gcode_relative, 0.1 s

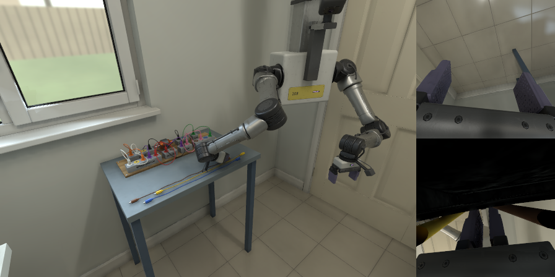R 235 -495 827, -53 67 -53, -78 -62 0, 13. L 449 8 766, 0 0 -100, 0 -100 0, 94. Base. Camera 1133 -692 1371, -90 12 -43, 15 99 -5

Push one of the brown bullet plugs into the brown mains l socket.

T1 G91 G1 X0.3 Y0.0 Z-0.7
